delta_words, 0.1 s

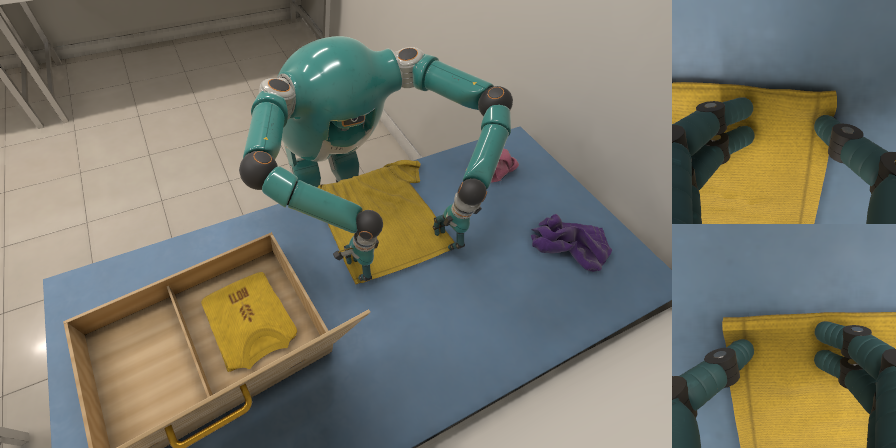R 119 1012 552, -2 100 2, -40 -3 92, 44, tips 0 -31 145, 12 30 147, -12 30 146. L 405 1011 666, -1 100 1, 42 2 -91, 44, tips 0 31 146, 12 -30 146, -12 -30 146. Base. Camera 1030, 4 82 57, 100 -5 0

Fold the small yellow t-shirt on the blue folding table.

R down 3 tipaway 0 open 1t500500500i500499500m500501500 L down 4 open 1t500500500i500500500m500500500
